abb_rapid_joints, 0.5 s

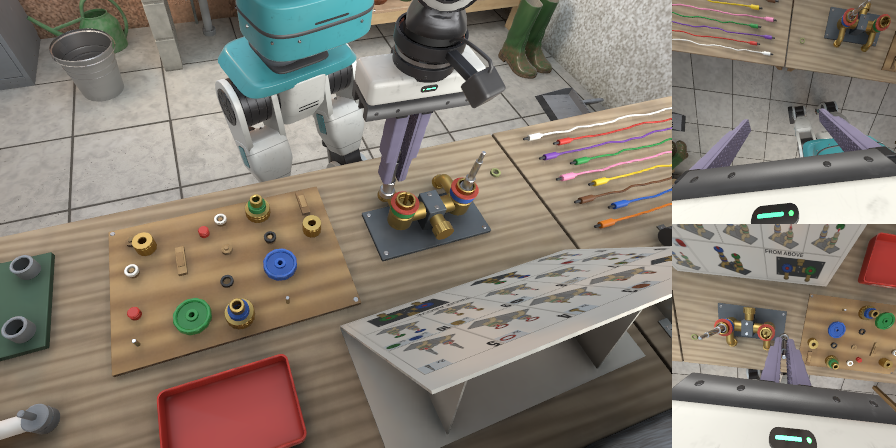R joints 114 28 -109 78 -68 89 -117, 532 -171 1027, 0 -1 -100, -30 -95 1, 10. L joints 144 50 -106 108 131 -105 59, 341 229 1179, 0 0 -100, 0 -100 0, 128. Torso joints 354. Base. Camera 771 -459 1429, -43 36 -83, 57 82 6
T_ROB_R: MoveAbsJ [114.0,28.2,-108.6,77.8,-68.2,88.8,-116.7], vmax, fine, tool0;
T_ROB_R: g_MoveTo 9.8;
T_ROB_L: MoveAbsJ [144.3,49.9,-106.0,108.3,130.9,-104.5,58.8], vmax, fine, tool0;
T_ROB_L: g_MoveTo 128.0;
Set_torso [354.2];
Set_base [0.0,0.0,0.0];

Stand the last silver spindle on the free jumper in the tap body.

T_ROB_R: MoveAbsJ [112.3,21.8,-107.1,74.1,-67.8,88.0,-114.6], vmax, fine, tool0;
T_ROB_R: g_MoveTo 0.0;
T_ROB_L: MoveAbsJ [144.3,50.0,-106.0,108.4,130.9,-104.5,58.8], vmax, fine, tool0;
